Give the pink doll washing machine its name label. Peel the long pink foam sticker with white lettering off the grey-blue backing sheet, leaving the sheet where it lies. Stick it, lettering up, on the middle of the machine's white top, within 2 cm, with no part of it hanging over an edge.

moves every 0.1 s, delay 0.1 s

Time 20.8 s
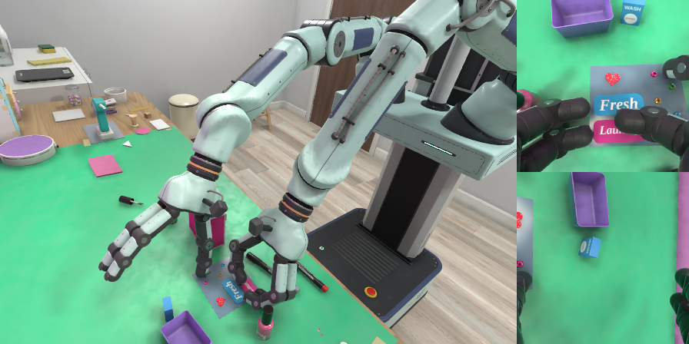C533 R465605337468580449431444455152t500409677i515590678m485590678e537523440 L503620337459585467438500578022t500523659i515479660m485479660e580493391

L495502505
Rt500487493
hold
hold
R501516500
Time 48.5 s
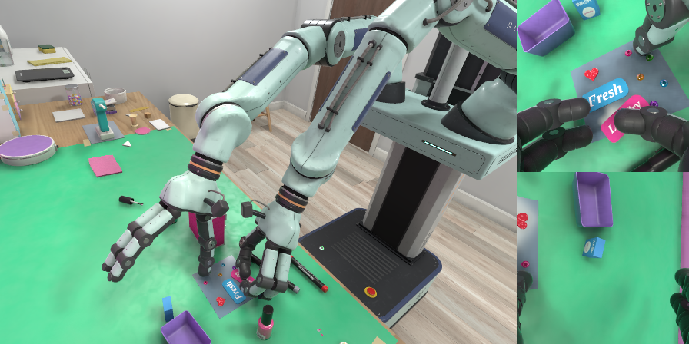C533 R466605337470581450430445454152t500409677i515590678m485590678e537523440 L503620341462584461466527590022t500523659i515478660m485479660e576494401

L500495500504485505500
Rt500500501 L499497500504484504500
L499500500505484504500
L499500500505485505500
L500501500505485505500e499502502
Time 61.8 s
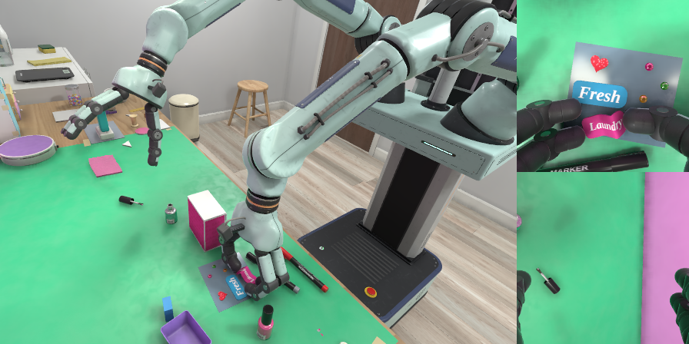C533 R427576393467579448432442455152t500408676i515590678m485590678e514490481 L502622345489598484432505573038t500531658i515470660m485471659e579506384

hold
L500500500
hold
L500499500m500498501
L500498500
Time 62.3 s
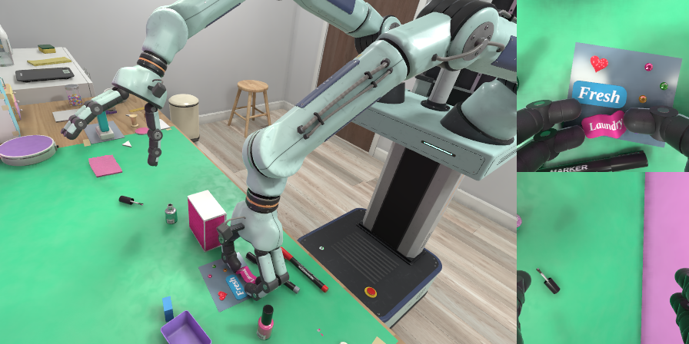C533 R427576393467579448432442455152t500408676i515590678m485590678e514490481 L502622345489598484432505573039t500532659i515470660m485470660e579506384

L500497500m500498501
L500497500m500501500
L500496500t500499500
L500495500
L500494500
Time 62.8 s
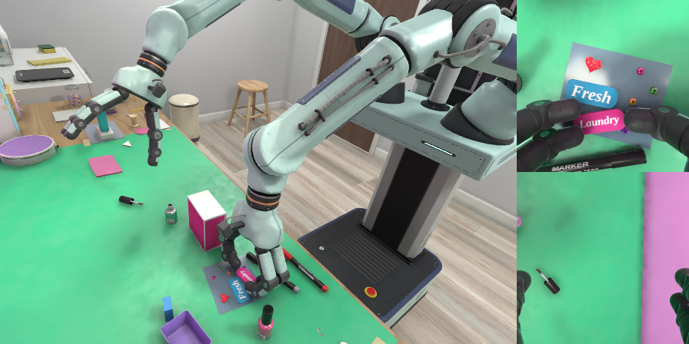C533 R427576393467579448432442455152t500408676i515590678m485590678e514490481 L502620345489598484432505574040t500532659i515470660m485470661e579505384

L500493500
L500492500
L500492500
hold
hold
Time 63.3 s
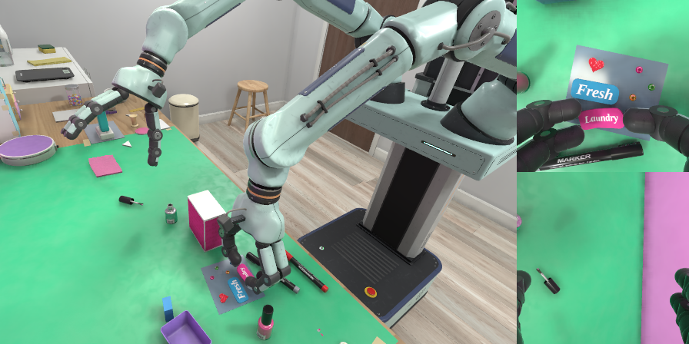C533 R427576393467579448432442455152t500408676i515590678m485590678e514490481 L502617345489598484432505574039t500531659i515470660m485470661e580502385

hold
hold
hold
R510500486500502499500 L500500500499500501500
R521500470501504498500 L500500500497500502500t500500499
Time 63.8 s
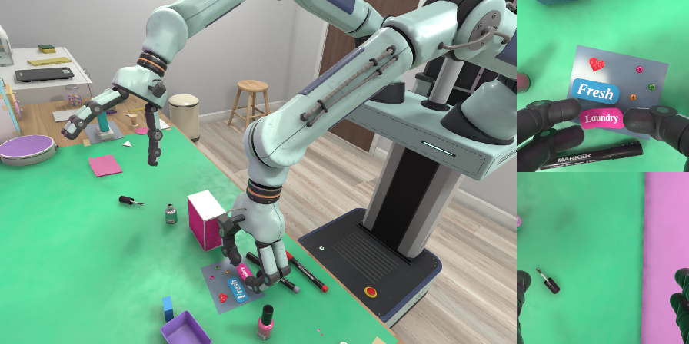C533 R427576392467579448432442455152t500408676i515590678m485590678e514490481 L502617345489598484432505573039t500531659i515470660m485470661e580502385

R529500460501505498500 L501499501495501504500
R529500458501505498500 L502499501493501506500
R529500459501505498500 L501499501490501508500
R530501458501505498500 L500500501489501508500
R530502458501505498500 L501500501489501508500
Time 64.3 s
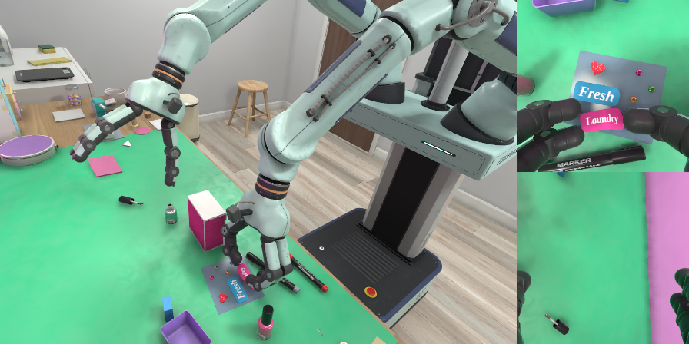C533 R443577372466581452426446461152t500408676i515590678m485590678e524488466 L502617346480594472433508574039t500531658i515470660m485470661e579495390

R530504458501505498500 L501500501489502508500
R528507459501505498500 L501500502490502508500
R528512460501505498500 L501500501491501507500
R525522464501504499500 L500499500493500505500
R521530470501503500500 L500500500495500503500
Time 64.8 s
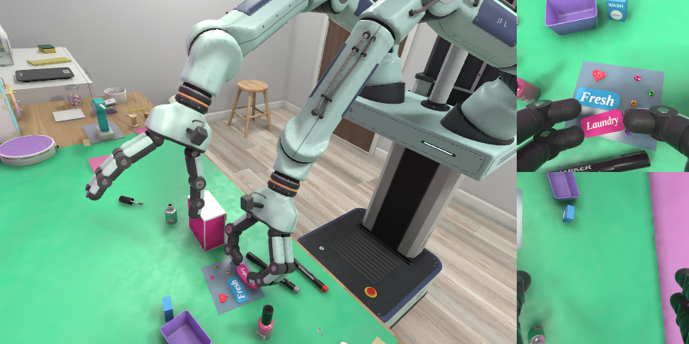C533 R459581352465583457420450467152t500408676i515590678m485590678e536495448 L502616346467584457434512574039t500531658i515470660m485470661e575492409

R515538479 L500500500497500502500
R509539486
R505535492
R503529495
R502523498
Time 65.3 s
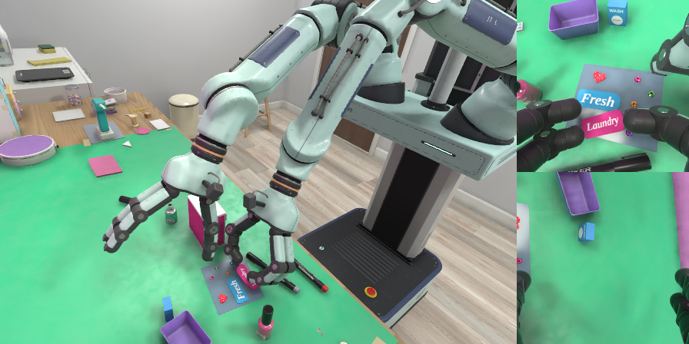C533 R465600343465584459420450468152t500408676i515590678m485590678e541511439 L502616345466582454433513573039t500531658i515470660m485470661e573494416

R500518499499500500500
R500513500
R500510500 L501500500
R501509500 L502499499
R500511500 L502500498
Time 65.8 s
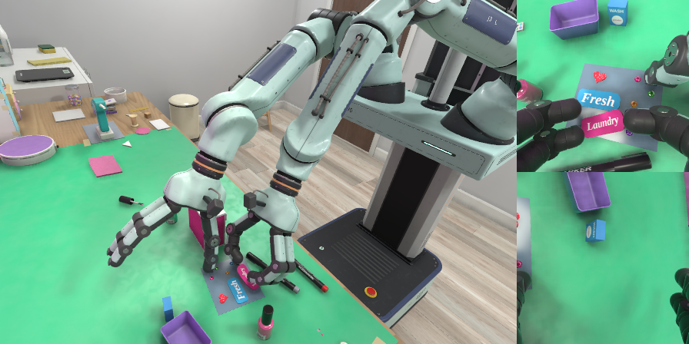C533 R465606343465584458419450468152t500408676i515590678m485590678e541518438 L502616345466582454433513573039t500531658i515470660m485470661e573494416

R500511500 L501500498
L501500498
hold
Rt500497499
hold
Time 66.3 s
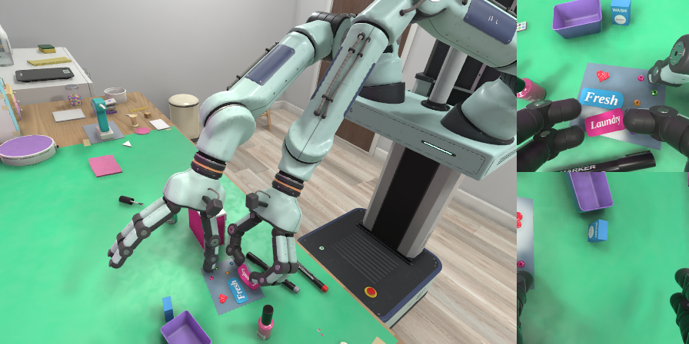C533 R465607343467585458419452468152t500410677i515590678m485590678e540519439 L503616345466582454433513573039t500531658i515470660m485470661e573494416

Rt500496499 Lt500500501
hold
Rt500495498
hold
Rt500494498 L499501499
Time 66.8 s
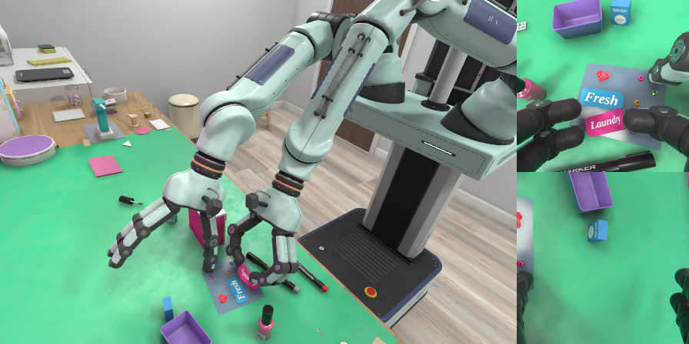C533 R465607343467585458419452468152t500410678i515590678m485590678e540519439 L503616345466582454433513573039t500531659i515470660m485470661e573494415

Rt500494498
Rt500494497
hold
Rt500493496
hold
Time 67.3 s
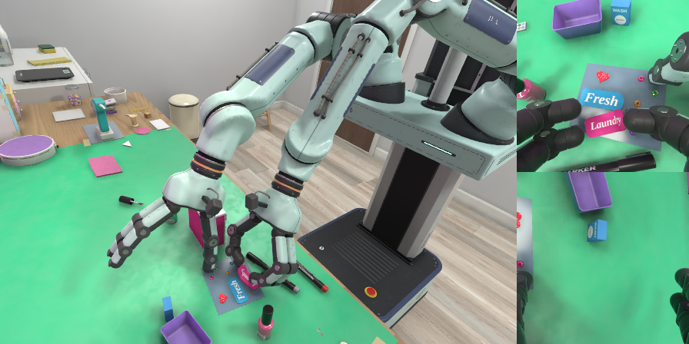C533 R465607343466584458419452468152t500409677i515590678m485590678e540519439 L503616345466582454433513573039t500531659i515470660m485470661e573494415

L501500499500501500500
Rt500493497 L502500498
L503499497500501500500
L504500497
L504500496
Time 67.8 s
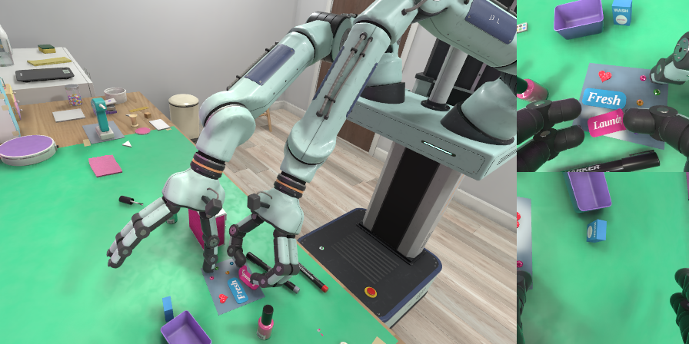C533 R465607343466584458419451468152t500409677i515590678m485590678e540519439 L504616344465582454434513574039t500531659i515470660m485470661e573493415

Rt500493496 L504501496
L503501495
L504502495
Rt500493497 L504503496
Rt500493497 L503504496
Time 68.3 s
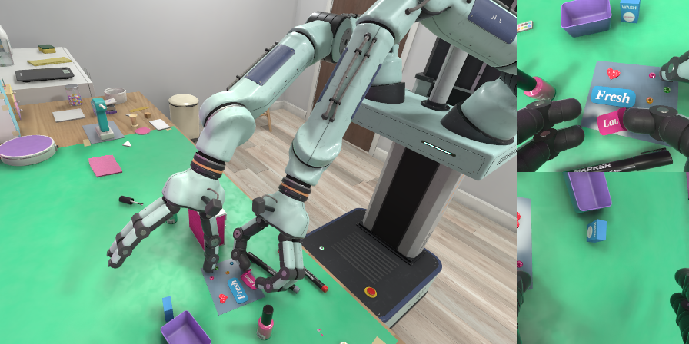C533 R465607343466584458419451468152t500408676i515590678m485590678e540519438 L506616342465582454434513574039t500531659i515470660m485470661e574493414

L503504496
L503504496
L502504497
L502504498
L501503498
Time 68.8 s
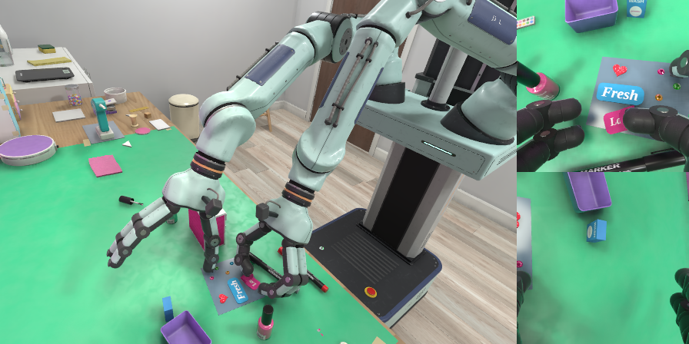C533 R465607343466584458419451468152t500408676i515590678m485590678e540519439 L508618340465582454434513574039t500531659i515470660m485470661e573494413

Rt500493498
hold
hold
Rt500492496 Lt500500499
Lt500498499i500501500m500502499
